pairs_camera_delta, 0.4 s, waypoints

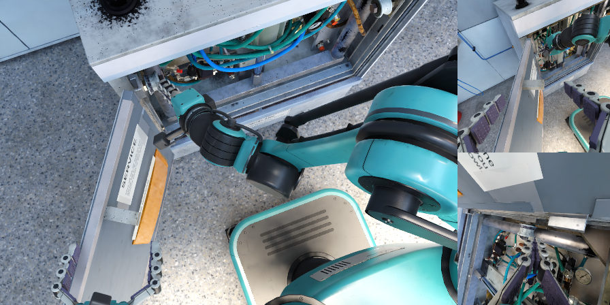R -141 -142 856, -51 -49 70, -21 -72 -66, 0. L -184 153 640, -5 -66 75, 100 -2 4, 116. Camera 1585, 0 -21 -98

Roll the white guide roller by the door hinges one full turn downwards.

R: position x=-23 y=-17 z=+12 rotation rx=-0.6 ry=+0.1 rz=+0.0 | L: position x=+0 y=+0 z=+0 rotation rx=+0.0 ry=-0.1 rz=+0.0
